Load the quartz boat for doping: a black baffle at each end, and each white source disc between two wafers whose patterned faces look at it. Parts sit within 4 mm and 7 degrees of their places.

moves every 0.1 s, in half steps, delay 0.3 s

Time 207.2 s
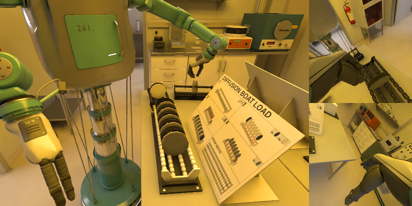C530 R451574304500600500564500423096t515488623i521606624m504606625e370493324 L564587487515594530599487492007t515464624i521442626m504442625e537511512

hold
L500500500
hold
hold
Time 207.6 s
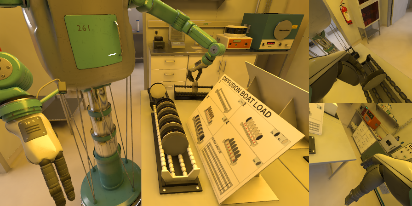C530 R451574304500600500564500423096t515488623i521606624m504606625e370493324 L564592489515594530599487491007t515464624i521442626m504442625e537513512

hold
L501514504
L502526510
L502530510
L500528508
L500522506
L500516506
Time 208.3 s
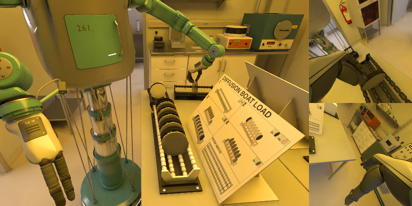C530 R451574304500600500564500423096t515488623i521606624m504606625e370493324 L564596490515594530599487491007t515464624i521442626m504442625e536516511

hold
hold
hold
Lt500495500i500506499m500504500
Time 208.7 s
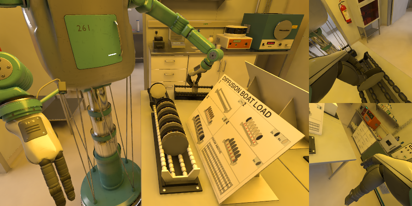C530 R451574304500600500564500423096t515488623i521606624m504606625e370493324 L564600491515594530599487491007t515464624i521442626m504442625e535518510

hold
Lt500495500i500506500m500505500
Lt500501500m500505500
L503498500500498506500t500497499i500501499m501500500
L506496500500494517500t501493497i499503498m500500499
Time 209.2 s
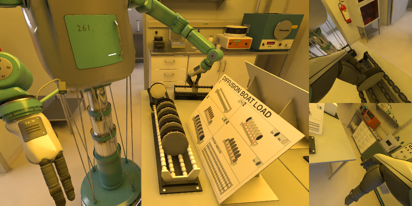C530 R451574304500600500564500423096t515488623i521606624m504606625e370493324 L564600491515594530599487491000t515461625i521447625m504445625e535517510

L507492499502492527500t501488496i499504497m500500498
L507488499503492528500t501490497i499505498m500502499
L504478499502494521500i500506498
L501462499t501493498m500503499e513482498
